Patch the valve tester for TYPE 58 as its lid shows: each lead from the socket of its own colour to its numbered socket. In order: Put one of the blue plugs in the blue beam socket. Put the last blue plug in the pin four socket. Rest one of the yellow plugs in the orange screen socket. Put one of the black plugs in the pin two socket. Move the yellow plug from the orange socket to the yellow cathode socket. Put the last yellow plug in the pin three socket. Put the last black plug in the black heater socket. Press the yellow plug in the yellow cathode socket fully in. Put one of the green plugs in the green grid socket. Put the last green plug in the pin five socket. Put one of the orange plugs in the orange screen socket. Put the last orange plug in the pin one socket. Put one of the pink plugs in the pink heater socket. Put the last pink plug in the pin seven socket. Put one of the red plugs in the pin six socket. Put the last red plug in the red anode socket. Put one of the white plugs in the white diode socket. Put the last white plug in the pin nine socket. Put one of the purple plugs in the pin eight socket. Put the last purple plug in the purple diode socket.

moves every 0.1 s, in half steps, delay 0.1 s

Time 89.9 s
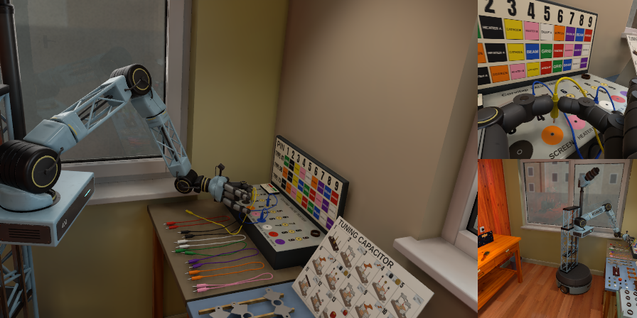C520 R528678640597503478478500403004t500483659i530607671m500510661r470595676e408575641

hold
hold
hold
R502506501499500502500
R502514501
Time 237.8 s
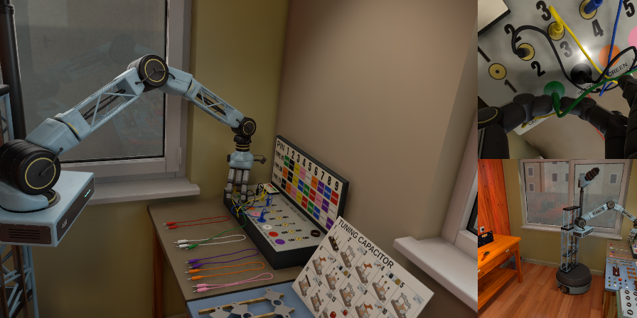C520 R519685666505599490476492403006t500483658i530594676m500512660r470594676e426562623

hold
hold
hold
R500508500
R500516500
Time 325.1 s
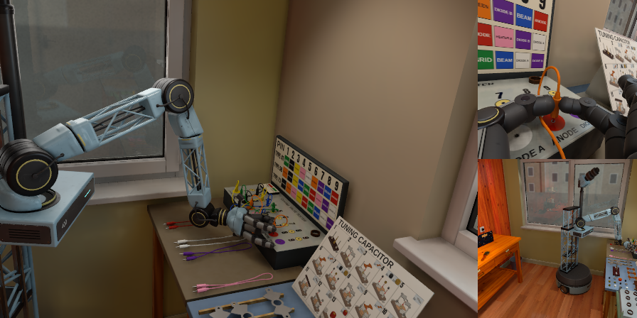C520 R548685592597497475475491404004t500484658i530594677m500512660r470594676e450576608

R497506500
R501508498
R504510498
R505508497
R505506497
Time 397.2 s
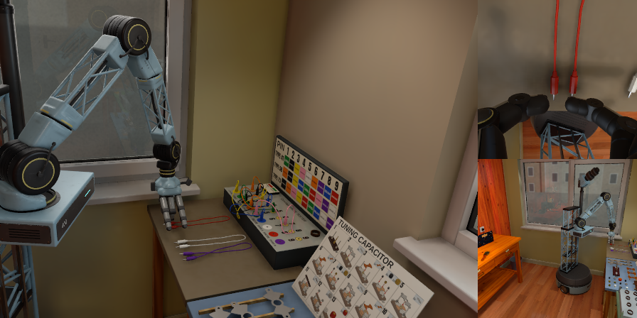C520 R449705631506599488542486410020t500477658i530625657m500520660r470625657e415531604

R523528514493500496500t500502500m500498500
R512526505i500499501m500497499
R503524500t500501500i500500501m500499500
R500516500t500501500
R500512500
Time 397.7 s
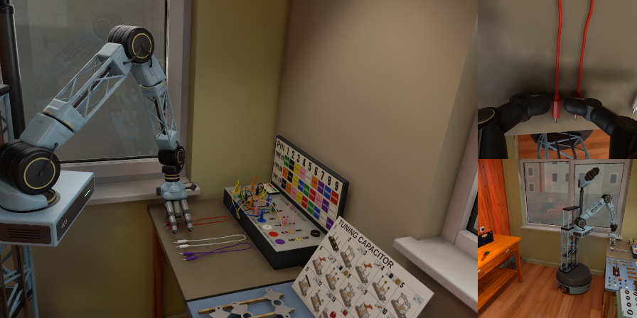C520 R452712632507598484541483411016t500479657i530625657m500518660r470625657e416537611

hold
Ri500501499
Rt500502501m500497501
Rt500504501m500496501
Rm500496501
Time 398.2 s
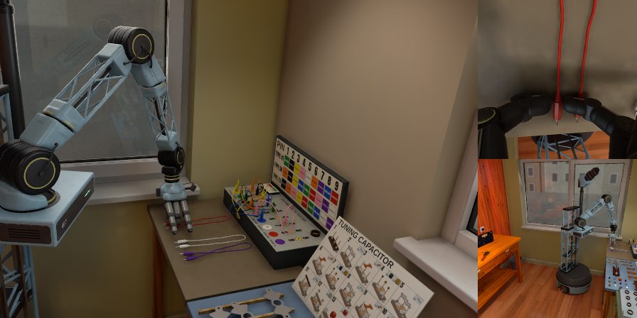C520 R452712633508599485542483411011t500481657i530623658m500516660r470625657e416537611

Rt500504501m500495500
Rt500503501m500499501
Rt500500501m500501501
Rt500501499i500499500m500496498r500499501
Ri500498501r500497502
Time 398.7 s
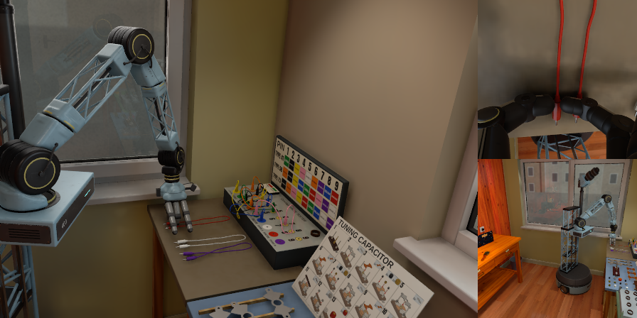C520 R452712633508599485541483411006t500484658i530623658m500514660r470625657e416537611

R500502497i500498501m500494498r500496503
R500498497i500501499m500496499r500497503
R498492499i500503498r500495504
R498482499
R500470500t500503499m500496498
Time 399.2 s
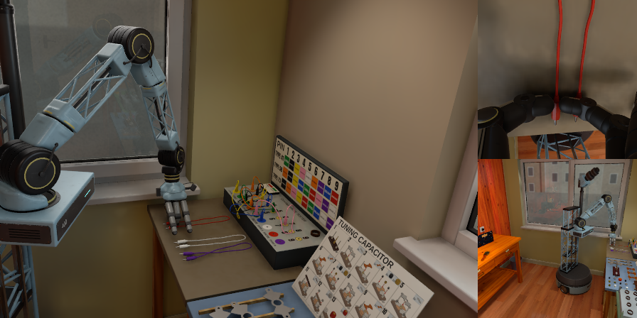C520 R452710632508599485541483411005t500484657i530619662m500512660r470618663e415536610

R500458500
R500458500
R498466499
R500480500t500503499i500499501m500495498r500498501
R500490500t500504498m500494497r500497502
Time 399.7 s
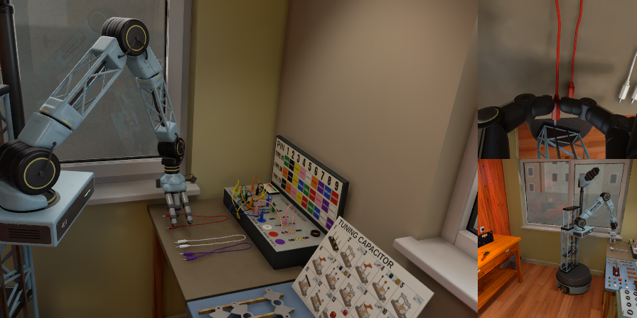C520 R452702632508599485541483411005t500484657i530620661m500512660r470616664e412530605

hold
R501500498t500505498i500498502m500492496r500497502
Rm500491495r500497502
Rt500506497i500498502m500490495r500496503
Ri500498501
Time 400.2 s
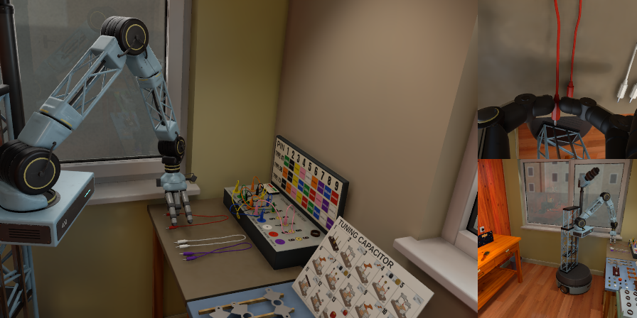C520 R452701632508599485541483411004t500484658i530618663m500512660r470612667e412530605

R504498498502500501500t500507496m500489494r500497502
R512494495506504505500i500499501m500488493r500497502
R526488488512510507500
R539482481519514511500t500508496i500502498m500487493r500497502e553486430
R549478478525518513500t500509495m500486492r500496502e558484418
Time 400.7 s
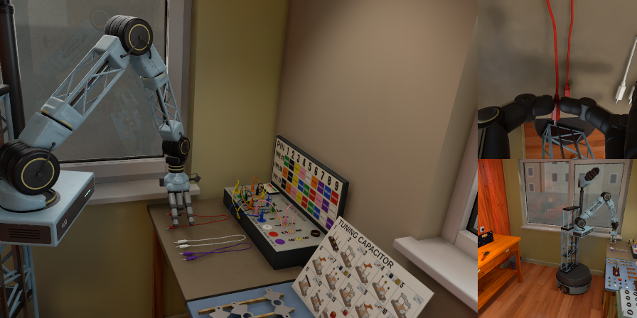C520 R457699630502600492537492407004t500484658i530614666m500512660r470608670e419528596

R557476475528522513500e557486412
R561474473528522510500t500510495i500502499m500484491r500496502e554488410
R566472471528524507500e548488407
R570468469529526506500t500511494i500503498m500483490r500497502e541488407
R574468468532528503500m500482489r500497502e537490406
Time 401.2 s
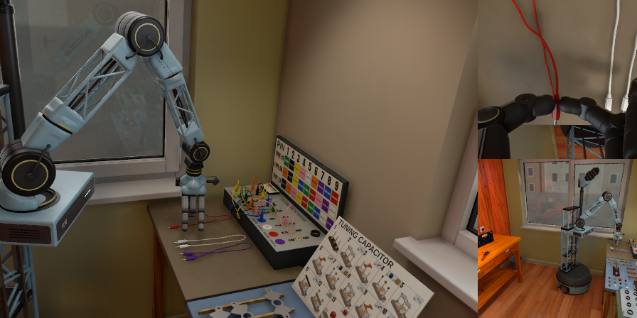C520 R471693625495599514519515403004t500485658i530610669m500512660r470603672e430525578

R578466466531528500500t500511493m500481488r500496502e532492405
R578466466529528496500t500512493i500500499e530494405
R574468468528528495500i500499500m500480487r500496502e526496410
R567472470525526495500e520500420
R561474473522524495500e518504422
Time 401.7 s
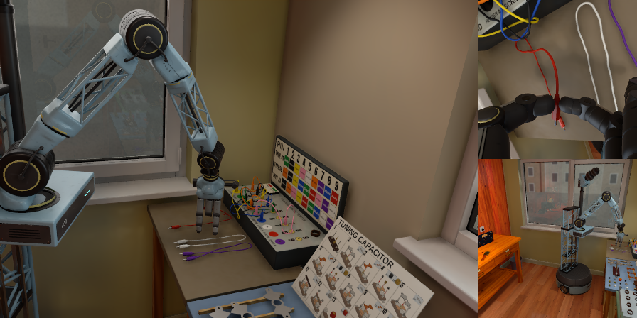C520 R491684616504592539495539408004t500485658i530605672m500512660r470598675e437523556

R560474475519522493500t500513492i500504497m500479486r500497501
R561472473513522487500
R566472471508524484500
R563472474500524474500
R560476475490524465500
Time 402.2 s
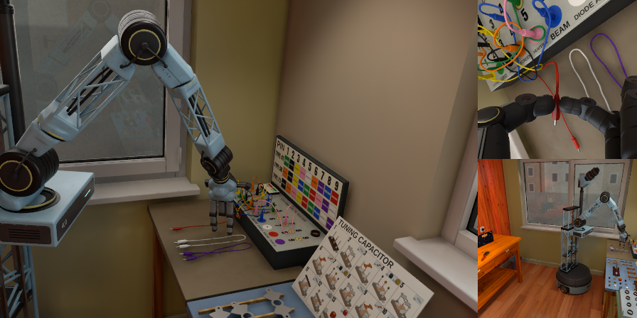C520 R510676609526585546482551416004t500485658i530602674m500512660r470595676e441524533

R553476477478522461500e508508450
R548478480470520457500e503502497
R546478486467518455500e504502529
R545480483467516455500e510508547
R545480483467516455500e518514559
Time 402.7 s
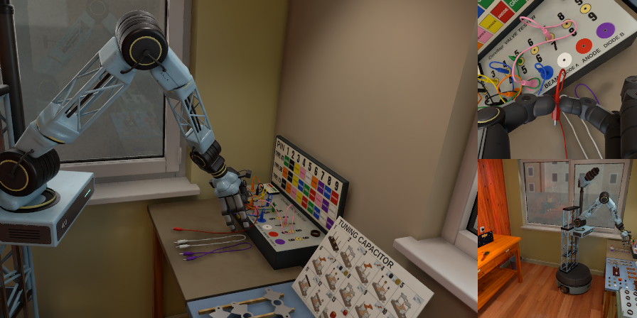C520 R524670602562576518483536408004t500485658i530602674m500512660r470595676e442525532

R544480485469516453500e525524567
R544482485469518453500
R545484483467516452500
R547486484467516452500
R544490485468516450500
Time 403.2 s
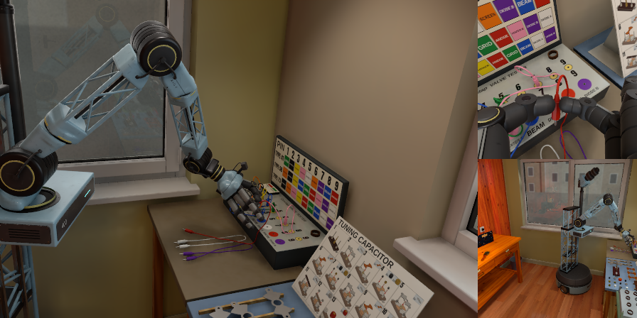C520 R535665597586551492481518404004t500485658i530602674m500512660r470595676e448531545

R544494485470516452500
R543500486471514453500
R539506488473512457500
R530516491478510464500
R521526497485506472500
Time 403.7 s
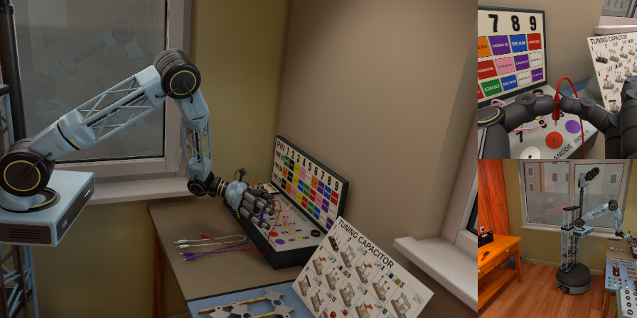C520 R547665591596508472472502404004t500485658i530602674m500512660r470595676e462554567

R511536499490504481500
R506544499
R502546501
R501542498500500497500
R500536500
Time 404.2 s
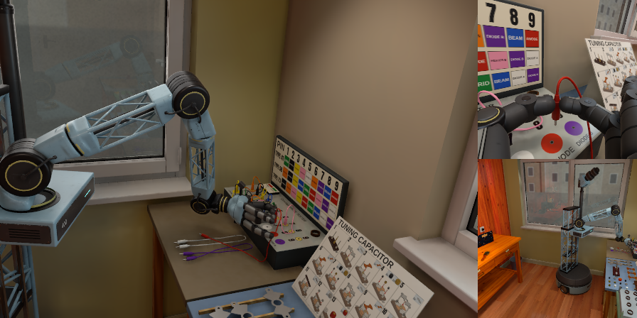C520 R548675591595499470470500405004t500485658i530602674m500512660r470595676e467569573

R499526502
R499518502
R500508500
hold
hold
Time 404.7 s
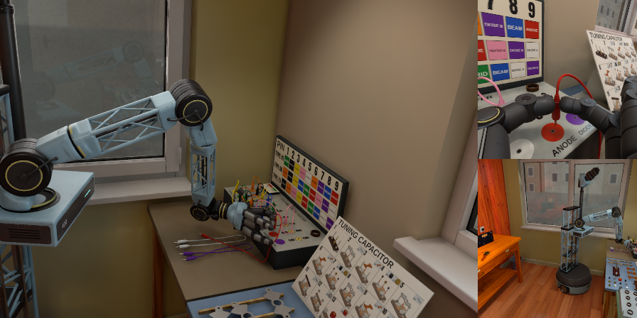C520 R548679591595498470470500405004t500485658i530602674m500512660r470595676e469573574

R500506503
R501512506502500501500
R499514504
R500510500
R503510500
R506510499
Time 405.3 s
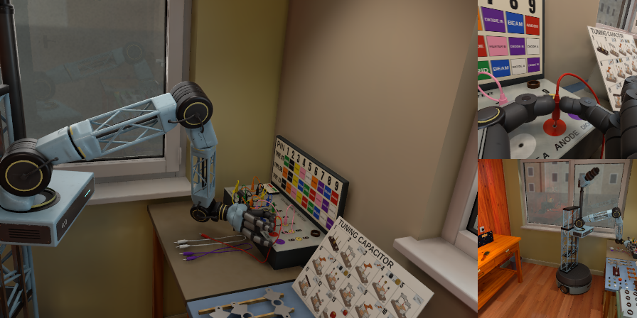C520 R548682592595499470470500405004t500485658i530602674m500512660r470595676e469575574

R503508500
R498504499
R497504500
hold
hold
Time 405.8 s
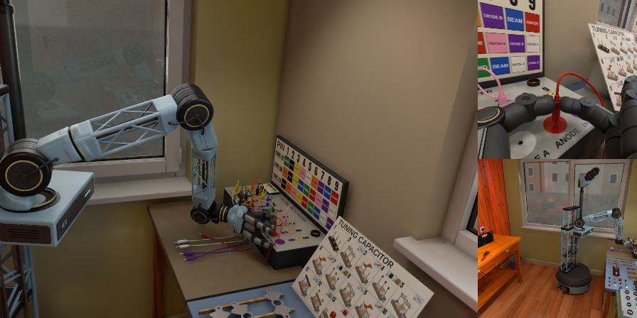C520 R549683592595499470470500405003t500485658i530602674m500512660r470595676e470576575

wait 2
R497502500
R497504500
R497508500
R498510499
R500510500
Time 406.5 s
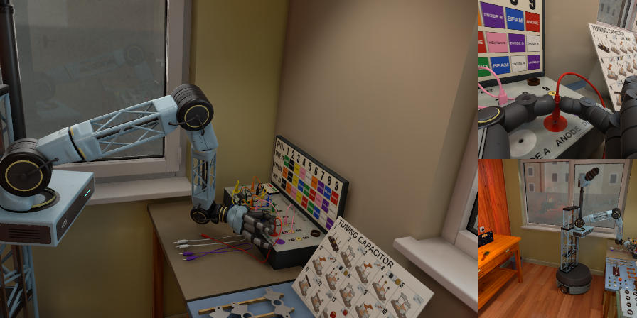C520 R549684592595499470470501405004t500485658i530602674m500512660r470595676e470577575

hold
hold
hold
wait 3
R498502499
hold
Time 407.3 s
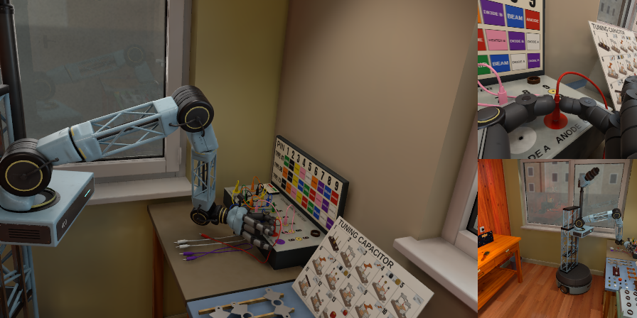C520 R549685592595499470470500405003t500485658i530602674m500512660r470595676e470578575

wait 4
Rt500512493i500509494m500480488r500502499
Rt500504496m500491493r500512494
Rt500495500i500515489m500504498r500519490
R498500499t500491501i500521483m500510499r500523486
Rt500491501i500519485m500511500r500519487
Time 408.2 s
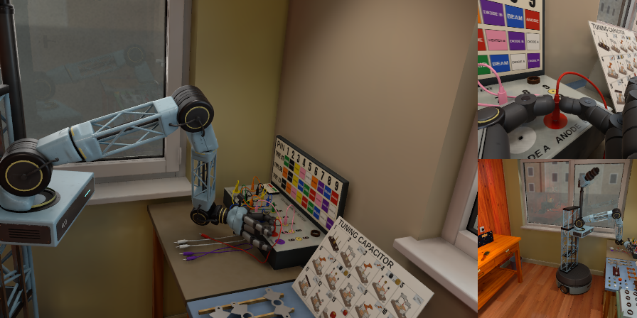C520 R549685592595499470470500405005t500484657i530607671m500512660r470605671e470578575

R500498500t500492500r500512490
Rt500494500m500503501
Ri500502498
R500500500500498500500t500497500
R499500502500494503500m500499500
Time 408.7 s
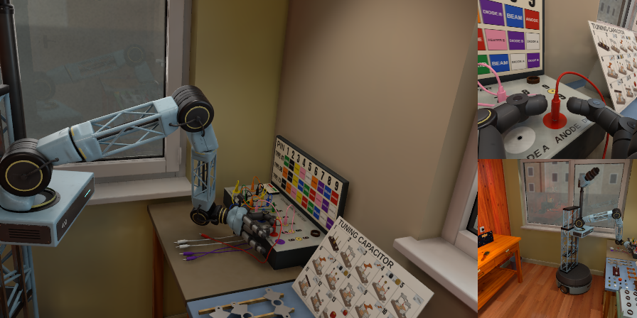C520 R549685592595499470470500405024t500474658i530625657m500522660r470624657e470578575

R499500502501488506500t500499500
R500498500501482511500
R500498500501474514500t500501500
R500496497501470514500
R500498497502468517500
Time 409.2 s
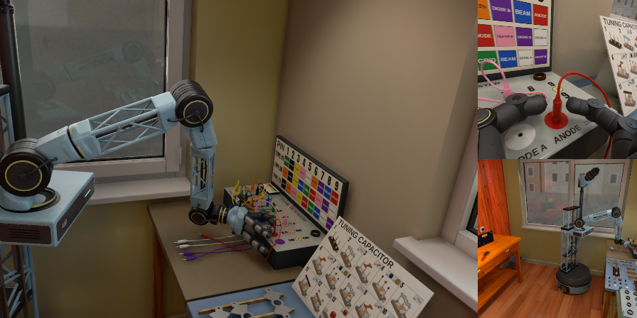C520 R549685592598506482482499402024t500474658i530624657m500522660r470624657e470572571

R501498498500466518500t500501500
R500498497497464519500t500501500
R500500497496464520500
R500498497498464522500t500501500
R501496496495464525500t500501500
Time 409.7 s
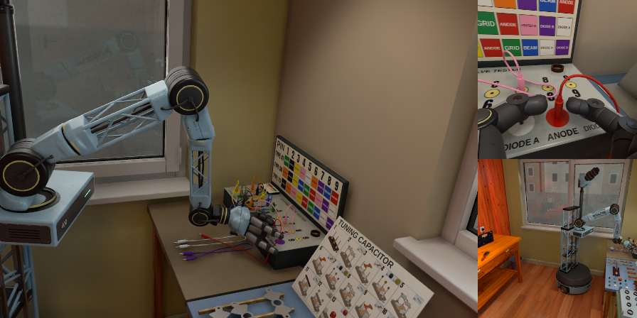C520 R549685593596523515516498401023t500475658i530624657m500522660r470624657e466557556

R503498497491464526500
R501498498490464528500
R503500497486466530500
R504498495482468534500
R504498498477474538500e464450475
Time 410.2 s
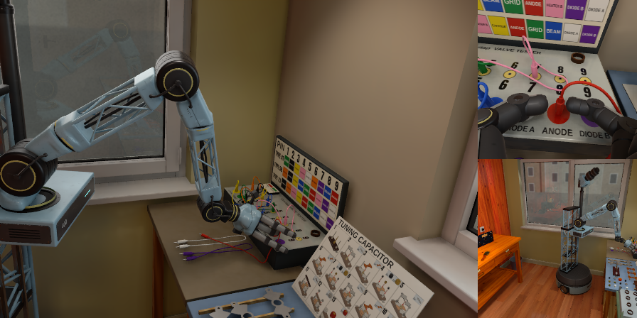C520 R549686593580546539545496411022t500476658i530624657m500522660r470624657e460544542

R503498497475484539500e464454496
R504496498474492541500
R505496497473504542500
R505498497473514542500
R502498501474526541500
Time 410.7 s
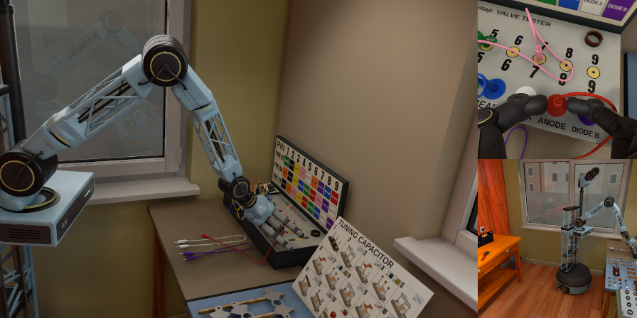C520 R549686592554578530553496416022t500476658i530624657m500522660r470624657e453536545

R502500501477534538500
R502498501481542536500e492514595
R502500501483550536500
R503502500488556537500
R502502504492556535500
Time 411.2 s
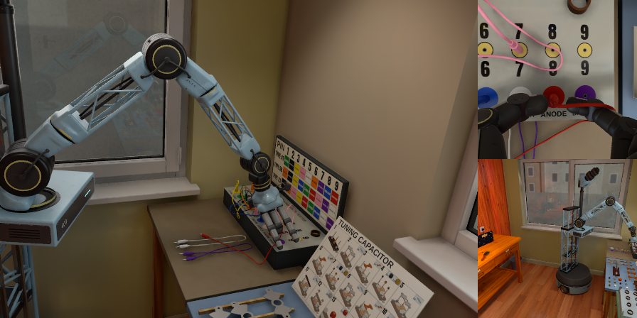C520 R549686591532595504526495404022t500476658i530624657m500521660r470624657e451538563

R503504503494556532500
R503504503497552526500
R500504503497538519500
R500502500498526512500t500501500m500499500
R500502500499512507500t500505500m500495500
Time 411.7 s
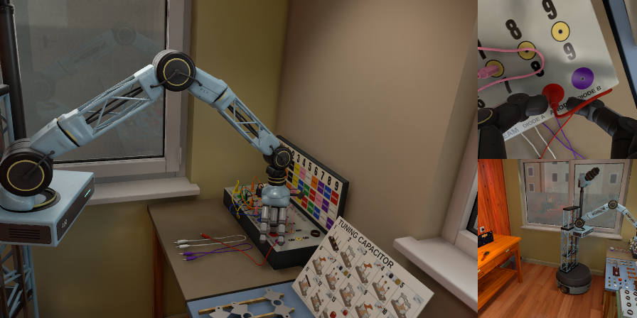C520 R549687591505599491482492402022t500476658i530624657m500521660r470624657e456549572

R502502501500504503500
Rm500495500
Rt500498500m500495500
Rm500495500
Rm500495500
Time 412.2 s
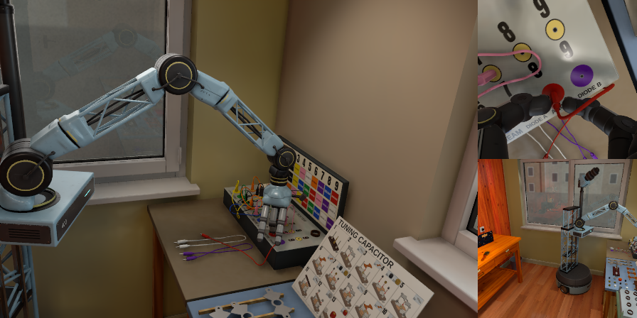C520 R549687591502600491477492403013t500479658i530624657m500515660r470624657e457551573

Rt500499500m500495500
Rm500495500
Rt500503499m500497498
Rt500508496i500495504m500491494r500496503
Rt500513494i500493506m500485490r500494505
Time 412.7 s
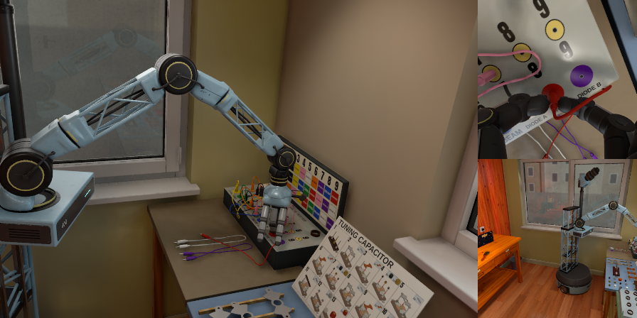C520 R549687591502600491477492403009t500477658i530624657m500510660r470624657e457551573

Rt500514493i500493506m500483488r500492506
Rt500514494i500492506m500481489r500492506
Ri500492506r500492506
Ri500492506r500492505
Ri500492505m500481488r500492505
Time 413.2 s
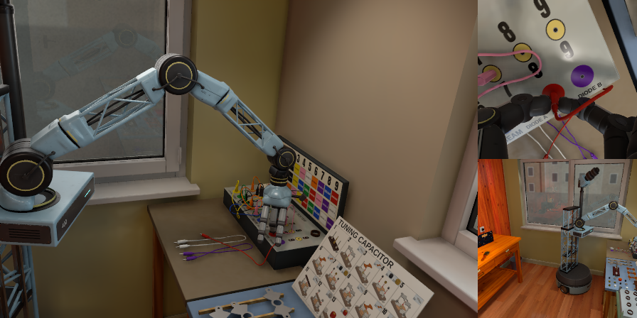C520 R549688591502600491477492403006t500481657i530613666m500510660r470613665e457551573

Ri500492505r500492505
R498496499i500492505r500494504
R498494499500500497500i500492504r500494504
R498484499r500494504
R498474499499500494500i500496502r500493504
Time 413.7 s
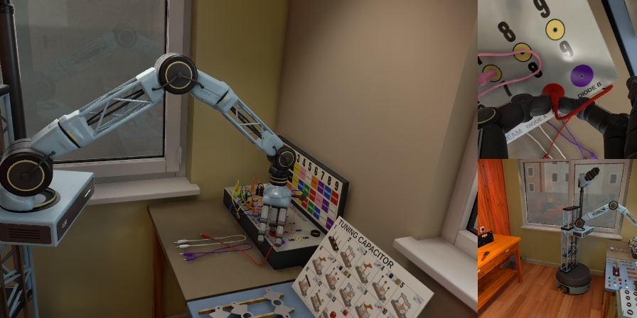C520 R549687591503600491477492403006t500480658i530601674m500510660r470603672e457550573

R498462499i500496502r500493504
R497456503500500497500
R503454515500504497500
R506456531501506498500
R511466553500510500500e497508519
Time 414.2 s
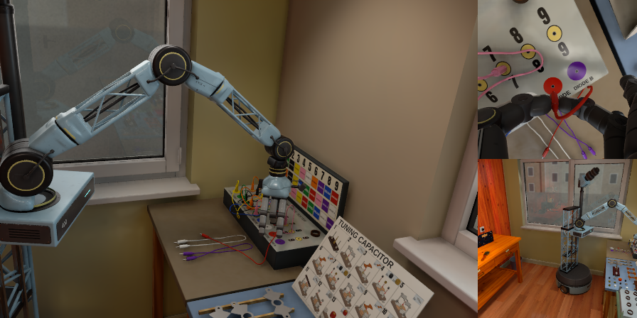C520 R549678592506599491476493403006t500481658i530596676m500510660r470596676e452545573

R518474569499514502500
R521486585499516502500
R523494592500518500500
R519506583500516500500
R518516569500514500500
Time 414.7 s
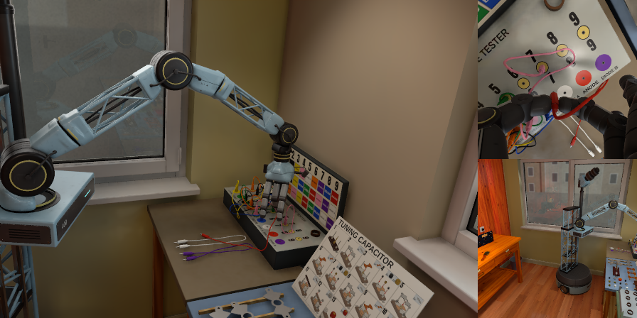C520 R554672613504599490462492408006t500481658i530596676m500510660r470595676e454554585

R513528547500510500500
R507536529501506498500
R503538513
R502534504
R500526500500500500500
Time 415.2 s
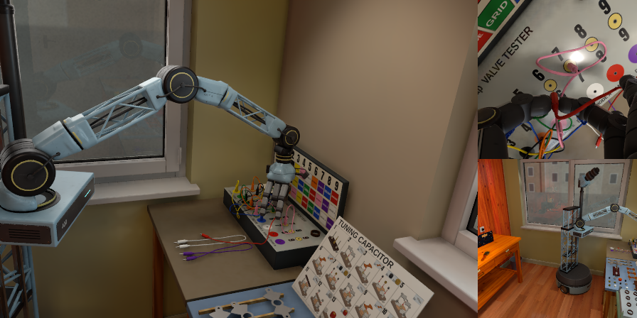C520 R556679622503599490456492411006t500481658i530596676m500510660r470595676e456563589

R500518500t500514493i500498500m500479487r500499500
hold
hold
hold
R500504500501500498500
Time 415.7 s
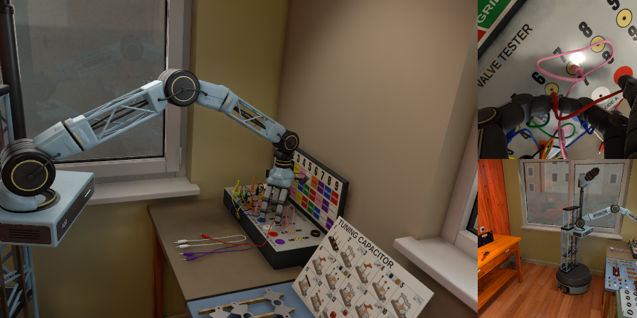C520 R556683623503599490456492411006t500481658i530594676m500510660r470594676e457565590

R502506501501500496500
R502508501
R500508503
R500510500
R500508500
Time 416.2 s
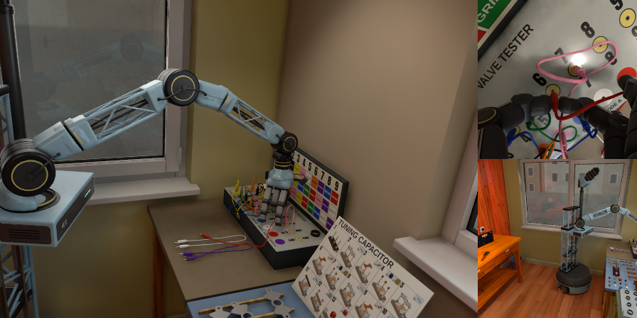C520 R556685623505599490456493411006t500481658i530594676m500510660r470594676e457565591

hold
hold
hold
R498510499
R498518499
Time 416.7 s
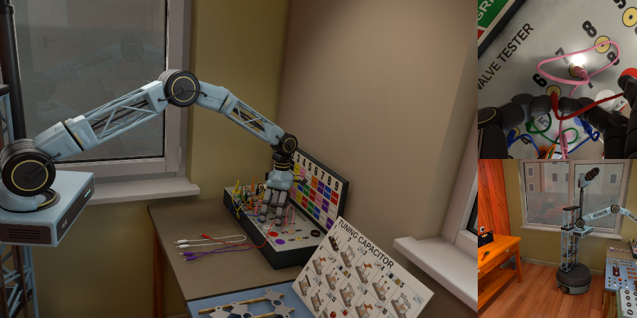C520 R556686623505599490456493411006t500481658i530594676m500510660r470594676e457566591

R500524497499500502500
R501526496
R497530497
R496532499
R496528502
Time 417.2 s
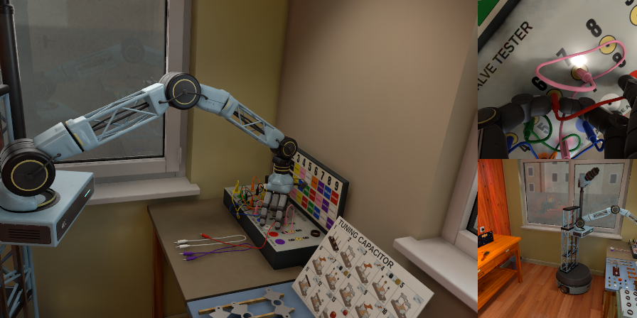C520 R557689623505599490456494411006t500481657i530594676m500510659r470594676e458568591

R499526502
R498526499
R498526496
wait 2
R497514495t500511496i500504499m500481491r500503499
R495502496t500507498i500513494m500490496r500513493
